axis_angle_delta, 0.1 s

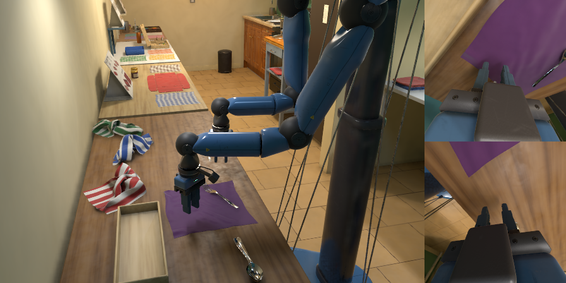R 358 -189 863, 1 1 -100, 96 -29 0, 30. L 529 111 862, 0 0 -100, -77 -63 -1, 30. Base. Camera 647 1065 1540, -18 -89 -42, -98 21 -2

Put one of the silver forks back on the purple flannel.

right position: 0.8 -4.9 0.3; rotation: -0.15 0.05 0.99 4.6
left position: -3.1 -2.9 0.3; rotation: -0.08 0.18 -0.98 2.6
base: 0.0 0.0 0.0
